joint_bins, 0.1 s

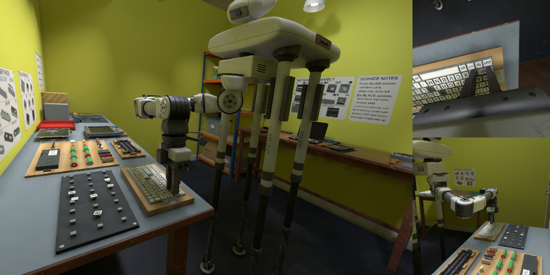R joints 41 81 -91 130 -97 93 89, 573 158 28, 0 3 -100, 0 100 3, 24. Torso joints 607. Base. Camera 803 602 284, -59 -78 -21, -81 59 8

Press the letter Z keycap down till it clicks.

129 130 130 123 131 128 106 55 128 128 128 128
